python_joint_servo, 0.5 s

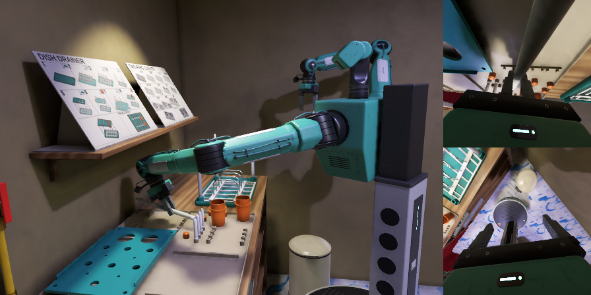R joints 162 37 -132 120 -39 79 -123, 399 -179 425, 0 0 -100, 0 -100 0, 110. L joints 71 68 -82 66 99 -105 23, 499 609 64, -44 -21 -87, 44 -90 0, 17. Torso joints 600. Base. Camera -530 1232 546, 74 -64 -19, -66 -75 -4
right.servo_j([2.831, 0.647, -2.296, 2.102, -0.673, 1.379, -2.153])
right.gripper.move(0.110)
left.servo_j([1.232, 1.190, -1.431, 1.145, 1.726, -1.831, 0.407])
left.gripper.move(0.017)
torso.move(0.600)
base.move(0.000, 0.000, 0.000)

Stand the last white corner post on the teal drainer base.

left.servo_j([1.229, 1.296, -1.405, 1.512, 1.585, -1.656, 0.363])
left.gripper.move(0.010)
